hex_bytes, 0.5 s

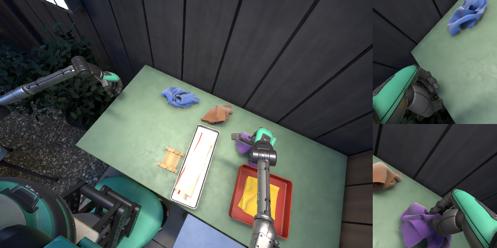R 330 682 254, 9 99 13, 56 -16 81, 0, tips 15 37 124, 23 51 126, 5 52 127, -13 47 122, -28 49 109. L -322 715 508, -13 98 -17, -59 -22 -78, 23, tips 15 -28 124, 21 -65 125, 4 -65 125, -13 -66 122, -28 -68 109. Base. Camera 1560, 5 90 43, 100 -5 0

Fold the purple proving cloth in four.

80B82A66A7817F77E0FFF80080080080080080080080080080080080080080080082682C7A78278A67E36707FC8EB7F980070D8017FD71C8067FF71C8018077347FD800800800
